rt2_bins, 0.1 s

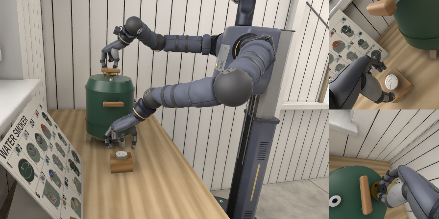R 611 -49 1078, 1 0 -100, 89 -46 1, 20, tips 15 30 124, 24 64 125, 6 65 125, -10 42 56, -22 42 51. L 527 236 843, 0 -1 -100, -100 7 0, 66, tips 15 -6 125, 23 -87 125, 6 -87 125, -10 -40 66, -22 -40 59. Base. Camera 474 1062 1251, -11 -95 -30, -99 9 8

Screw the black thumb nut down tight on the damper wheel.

0 128 128 128 128 128 128 242 128 126 129 128 129 128 129 129 128 128 128 128 128 128 128 128 128 128 128 128 128 81 128 128 128 128 128 128 128 128 128 128 128 128 128 128 128 128 128 128
